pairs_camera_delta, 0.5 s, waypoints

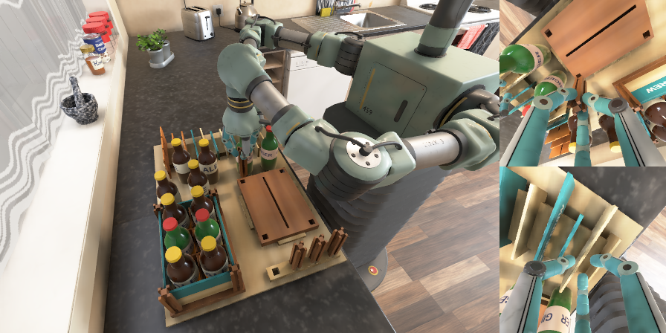R 6 -143 874, 2 69 72, 95 -24 20, 28, tips 0 -22 146, 19 11 147, -19 11 147. L -19 -37 641, 0 67 74, 26 71 -65, 14, tips 0 8 146, 17 -9 149, -16 -9 149. Base. Camera 607, -2 -69 -72

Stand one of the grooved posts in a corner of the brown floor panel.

R: position x=+0 y=+0 z=+0 grip=-1 thumb thumb_x=+0 thumb_y=+0 thumb_z=+0 index index_x=+0 index_y=+0 index_z=+1 middle middle_x=+0 middle_y=+0 middle_z=+1 | L: position x=-1 y=+11 z=+24 rotation rx=+0.4 ry=-2.1 rz=-2.0 grip=-14 thumb thumb_x=+0 thumb_y=-2 thumb_z=-1 index index_x=-6 index_y=+2 index_z=-2 middle middle_x=+6 middle_y=+2 middle_z=-2 | base forward=+0 left=+0 turn_left=+0.0
